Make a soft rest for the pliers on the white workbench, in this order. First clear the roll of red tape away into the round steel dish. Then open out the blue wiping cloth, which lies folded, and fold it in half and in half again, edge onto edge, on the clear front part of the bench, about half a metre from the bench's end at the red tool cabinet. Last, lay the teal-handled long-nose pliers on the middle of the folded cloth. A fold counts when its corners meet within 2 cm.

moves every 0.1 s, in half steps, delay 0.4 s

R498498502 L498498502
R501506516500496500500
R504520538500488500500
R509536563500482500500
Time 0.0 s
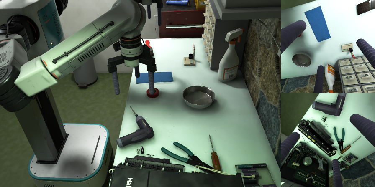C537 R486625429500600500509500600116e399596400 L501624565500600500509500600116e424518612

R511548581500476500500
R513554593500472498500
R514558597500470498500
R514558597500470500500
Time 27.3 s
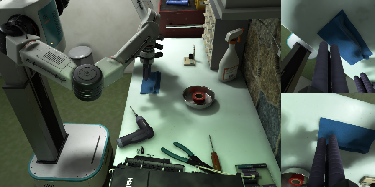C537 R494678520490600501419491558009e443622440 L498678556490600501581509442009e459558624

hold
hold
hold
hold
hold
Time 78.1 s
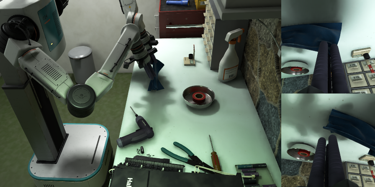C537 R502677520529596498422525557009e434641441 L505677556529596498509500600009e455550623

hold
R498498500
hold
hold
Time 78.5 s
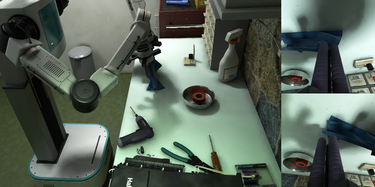C537 R500677520515599499419513558009e436640442 L503677556515599499509500600009e456553625

hold
hold
hold
hold
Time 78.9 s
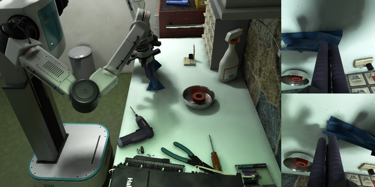C537 R500677520516599499419514558009e436640442 L503677556515599499509500600009e456553625

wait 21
R509496492501500504505 L504514499500500510500
R520496485502500510509 L508528499501500518500
R528498483502500512500 L512536498501500520500
R528496483500500510510 L512536498501500516500
R523494482499500508503 L512532500501500508500
R521494482501500508497 L512526500500500502500e515536491
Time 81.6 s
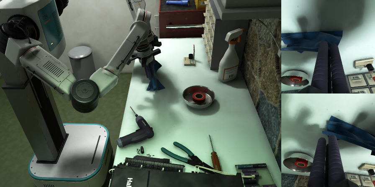C537 R501677519514599499419512558009e437638443 L504679556510599499509500600009e459558625

R521494482501500508500 L512526500e513534494
R520496485501500508500 L512526500e513532492
R513498492501500506500 L512526498
R504498497 L512524498
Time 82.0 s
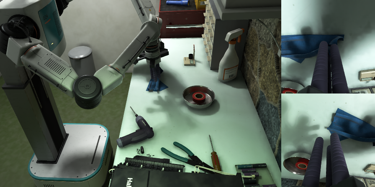C537 R507677515505600499418505558020e440635444 L507687556500600500509500600009e463566622

L506514499
hold
L498498500
hold
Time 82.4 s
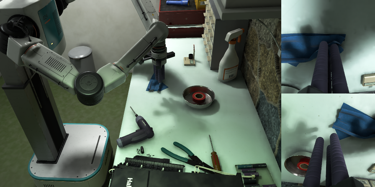C537 R511676512500600501418499558016e441633446 L510694555500600500509500600009e465571621

hold
hold
R508502499 L498496500500500500511
R515504495 L498492500500500500514
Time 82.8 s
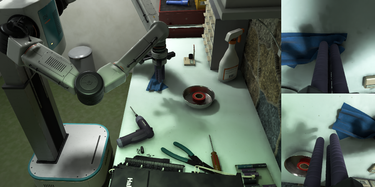C537 R511676512500600500418500558016e441633445 L511695555500600500509500600009e465572620

R519504495 L498490500
R522502496 L498486502
R522502496 L498472502
R519502495 L497460505
R519502495 L496454511e491484518
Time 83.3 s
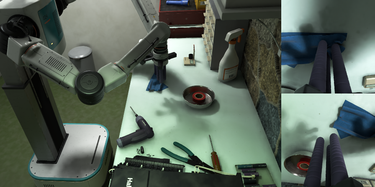C537 R514677511500600500418500558016e442633447 L511694555500600500509500600023e465571620

R518502497 L495454519500500500496
R510502498 L492464536
L492472550500500500493
L490478550
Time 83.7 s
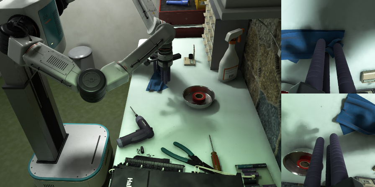C537 R519678510500600500418499558016e444632449 L511688556500600500509500600023e463567623

L490482540e489498534
L494490523
hold
hold
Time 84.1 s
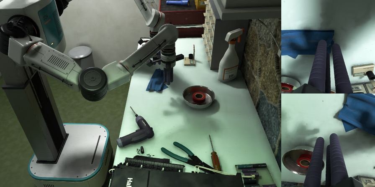C537 R521679510500600500418500558016e444632450 L510680565501600500509500600016e459562632

hold
hold
hold
R487494480
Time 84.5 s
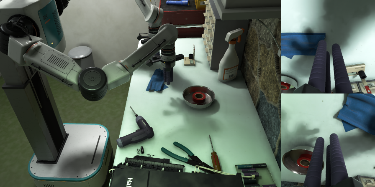C537 R521679510500600500418500558016e444632450 L509679569500600500509500600016e458561635

R475490460 L495500497500504500520
R466488443 L484504478500518502500
R461488436 L472510456500536502540
R458488432 L464516441500550502540e521528470
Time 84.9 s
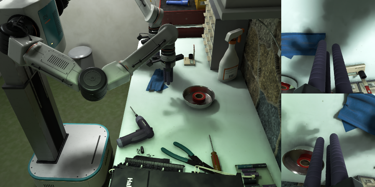C537 R520679508500600500418500558016e443632448 L509679569500600500509500600016e458561635

R458488432 L459518434501558504540e523536468
R461488434 L456520430499560504532e522534462
R463488437 L457522434499558504527e521534458
R469490450 L467528449498546502500e519536466
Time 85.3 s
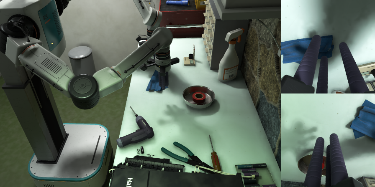C537 R512676495501600500418500558016e435632435 L504681561499600500533500594061e460564631

R478492467 L481536469498530502500e516538473
R488496486498500500500 L492538487500514500500e513534480
R495498497 L498534498
L500526502
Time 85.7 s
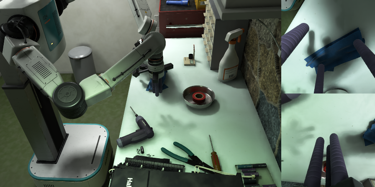C537 R505674481501600501418500558016e426630424 L495687547496600501569502572104e464571623

L501520504498502500500
L501510506498522500500
L502504510500544500500e504526512
L502504512500554500500e503530518
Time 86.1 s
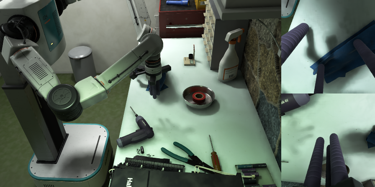C537 R503674479500600500418500558016e425630422 L495695545496600502574502568104e466576619

L502504512498556502500e503528516
L502504512498556502500e502526514
L502504512500556502500e502526514
L504504510500556502500e502526512
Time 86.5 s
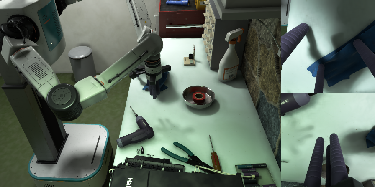C537 R503674479500600500418500558016e425630422 L496696546497600503589502546104e467579622

L503504508498556502500e502524510
L505504505500556502500e501524508
L507504503500554502500
L507504503500554502500
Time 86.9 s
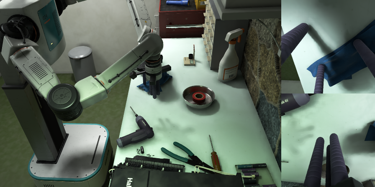C537 R503674479500600500418500558016e425630422 L497696548498600504600502505104e467583625

L505504503500556502500e501528508
L505504503500556502500
L507504503500556502500
L506504499500556502500e502522500
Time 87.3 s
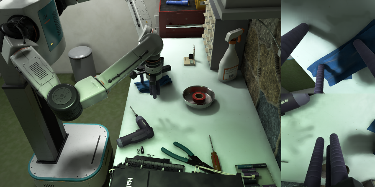C537 R503674479500600500418500558016e425630422 L499696548500600505594502465104e467586627

L505504495502556502500
L505502493502556500500e503524493
L505504491502556500500
L505504493502556502500e502526498
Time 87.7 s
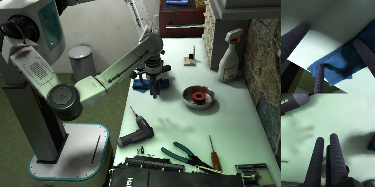C537 R503674479500600500418500558016e425630422 L501696548501600504571502429104e467590629

L505504493502556502500
L503504491500554500500
L500504490500556500500e503522495
L498504490502556500500e501526494
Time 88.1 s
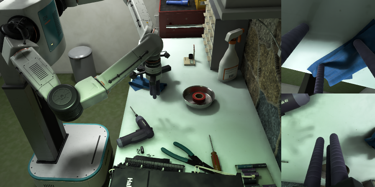C537 R503674479500600500418500558016e425630422 L503696546503600504536502407104e467594629

L498504488502556500500e501524494
L498504486502556500500e502522489
L498504486502556500500e502520488
L496504487502556500500e501522492
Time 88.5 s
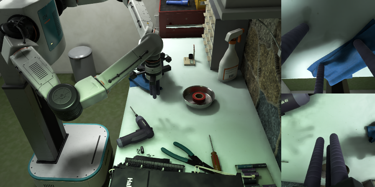C537 R503674479500600500418500558016e425630422 L504696543504600502495502400104e467598629

L496504488502552500500
L495504493500532500500
hold
L498502502502502498500
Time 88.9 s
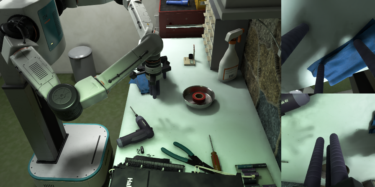C537 R503674479501600500418500558016e425630422 L504696540504600500455502411104e467602628

hold
hold
L479504506
L459504507
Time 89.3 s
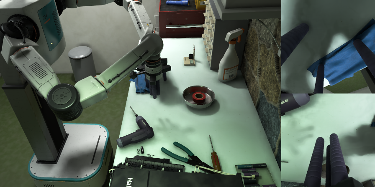C537 R503674479500600500418500558016e425630422 L504696539504600499442502418104e467602627

L449504509
L444504507e496500515
L444504507e497504509
L446504507e497504509
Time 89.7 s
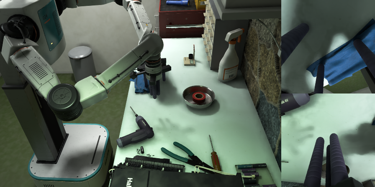C537 R503674479500600500418500558016e425630422 L500696539505600499442502418104e467601629

L451504508
L457504507
L474504504
hold
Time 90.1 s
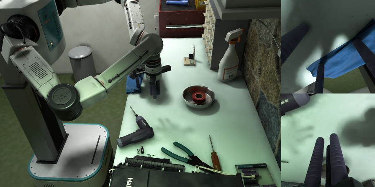C537 R503674479500600500418500558016e425630422 L489696540505600499442502418104e466601632

hold
hold
hold
hold
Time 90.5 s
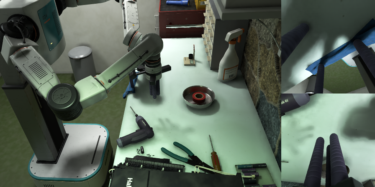C537 R503674479500600500418500558016e425630422 L484696541505600499442502418104e466600633

hold
hold
hold
hold
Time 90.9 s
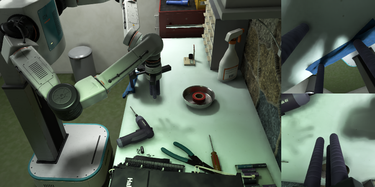C537 R503674479500600500418500558016e425630423 L484696541505600499443502418104e466600633

hold
hold
hold
hold
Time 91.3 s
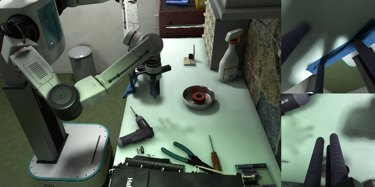C537 R503674479500600500418500558016e425630422 L484696541505600499443502418104e466600633

L492504503502508500500
L488504502502514500500
L488504500504514499500
L490504500504514499500
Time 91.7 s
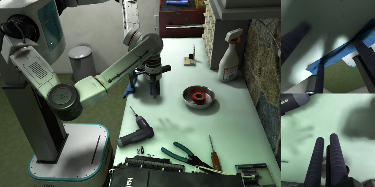C537 R503674479500600500418500558016e425630422 L484696541505600499443502418104e466600633

hold
hold
L498502502500500498500
hold
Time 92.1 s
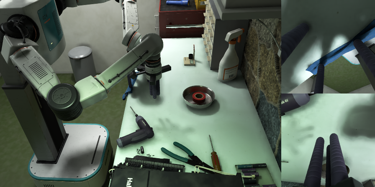C537 R503674479500600500418500558016e425630422 L482696540504600500434503425104e466600632

hold
hold
hold
hold
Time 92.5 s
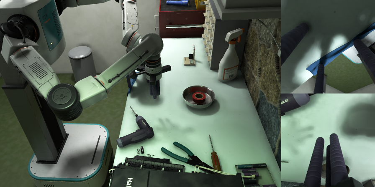C537 R503674479500600500418500558016e425630422 L481696540504600500433503426104e466600632

hold
hold
hold
hold
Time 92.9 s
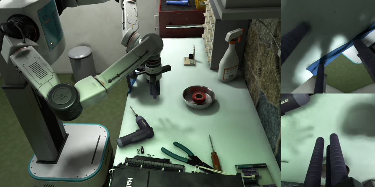C537 R503674479500600500418500558016e425630422 L481696540504600501433503426104e466600632

hold
hold
hold
hold
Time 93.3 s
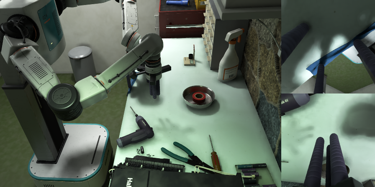C537 R503674479500600500418500558016e425630422 L481696540504600501433503426104e466600632

hold
hold
hold
hold
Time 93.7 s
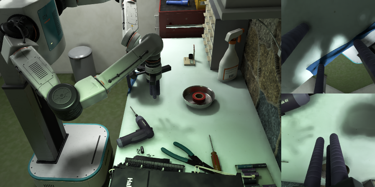C537 R503674479500600500418500558016e425630422 L481696540504600501433503426104e466600632

hold
hold
L513502504498492500500
L529502503498484498500e500508500
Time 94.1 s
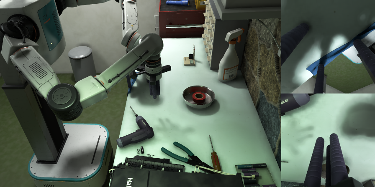C537 R503674479500600500418500558016e425630422 L481696540504600501433503426104e466600632

L541502503498482498500e500512500
L545504503500486498500e502512489
L553504499e504510485
L560504496
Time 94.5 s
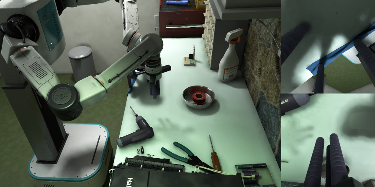C537 R503674479500600500418500558016e425630422 L484696540504600500437502422105e466600632

L564504497
L566504497
L564504497e506516473
L564504497e505520471
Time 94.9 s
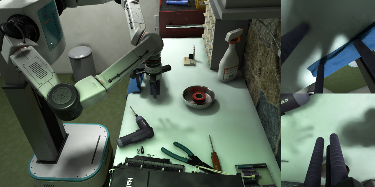C537 R503674479500600500418500558016e425630423 L495696540504600499442502419104e467601630

L564504497e506516464
L566504497e504516465
L566504497e505516459
L562504498e505516457
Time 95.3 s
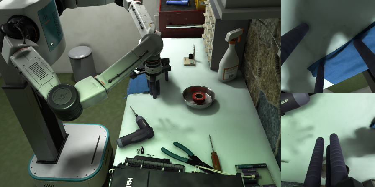C537 R503674479500600500418500558016e425630422 L510696538504600499442502419105e468604625

L554504497e502516463
L542502499
L525502502
hold
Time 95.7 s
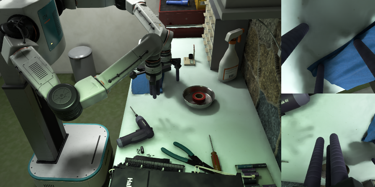C537 R503674479500600500418500558016e425630422 L524696537504600499442502419104e469606617

hold
hold
L498504502
L498500502
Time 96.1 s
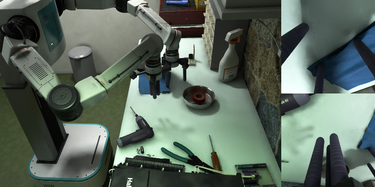C537 R503674479500600500418500558016e425630422 L530696536504600499442502419104e469607613

R504500512 L499482504
R508504525498500500504 L497462507500496500493
R510506535 L494456511500482500500
R513506542498500498508 L491466520500464498487e500480514
R516510548 L488478522500450498500e500484514
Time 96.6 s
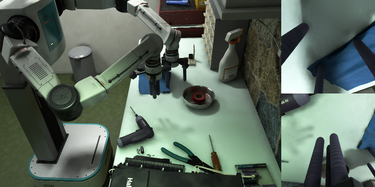C537 R503674479500600500418500558016e426630423 L530695537504600499442502418104e469606614

R519512554498500500503 L486488527500442500492e498482514
R519512556498500500500 L487492529500440500500e500482512
R519512556498500498505 L487494529500440500492e498484512
R519514554498500498500 L485496529500438500500
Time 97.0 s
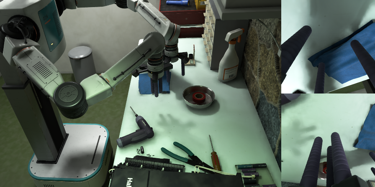C537 R507676487500600499418501558024e431631429 L529688539505600500459503409091e469600618

R517512552498500498509 L485494529500438500492
R514512548498500498500 L485494529500440500500
R513514544498500498507 L485494529500440500492e496488515
R511514541498500498500 L487494529500438500500
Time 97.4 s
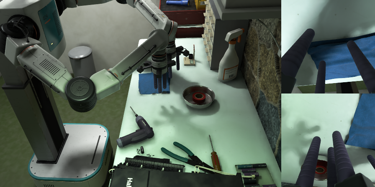C537 R511679499500600497418502558032e438633439 L526687545505600503504502400075e468595622

R508512537498500498504 L484496527500438500493
R507510527 L484496527500440500500
R505506519 L486494525500446500500e496488511
R502502510 L492494515500466500500
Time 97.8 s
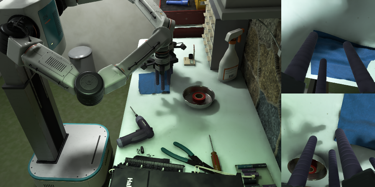C537 R515683509500600495418503558048e443633448 L523686552504600504549502413059e467590626

L495498505
hold
hold
L498498500500500500500
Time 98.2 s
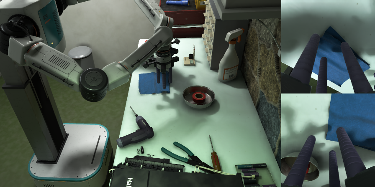C537 R517685515501600494418504558052e444634452 L521685557502600505580502441052e466586629

L498498500
R497506505 L498506502
R498520511 L499522504
R498530514 L497532507
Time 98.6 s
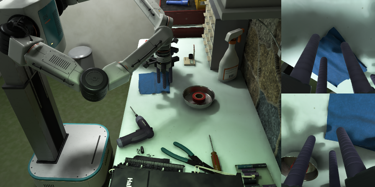C537 R517685515501600494418504558052e444634452 L520685557502600505582502442052e466586629

R500532514500500502500 L497532507
R500528510 L495526505500500502500
R495522505 L494520503
R494516501 L496516501
R496514499 L496514501
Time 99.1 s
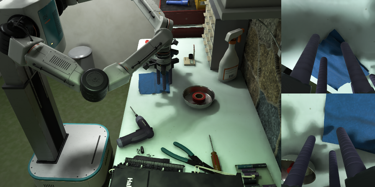C537 R517690517500600494418504558052e444637455 L520690558501600505582502442052e467589629

R496510499 L496510501e502516498
R496504501e497510509 L496504501e502516500
hold
hold
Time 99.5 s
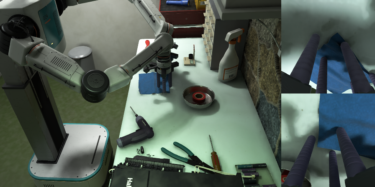C537 R516695518500600494418503558052e443640456 L520695559500600506582503442052e467591628

hold
R503500495500500500510 L502504502500500500510
R507500493500500500521 L507504505500500500521
R509500492 L509504507
